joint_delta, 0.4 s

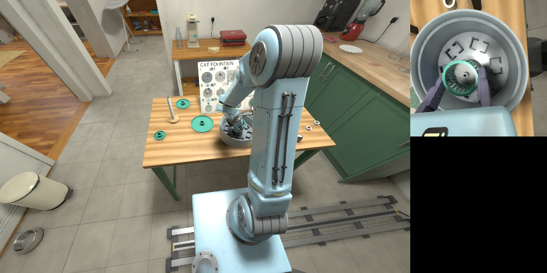R joints 2 26 6 125 -65 51 -57, 461 -73 942, 1 -50 -86, -100 -1 0, 57. Torso joints 511. Base. Camera 14 175 1490, 60 -7 -80, -12 -99 0

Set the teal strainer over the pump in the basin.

R494520493506484479535492
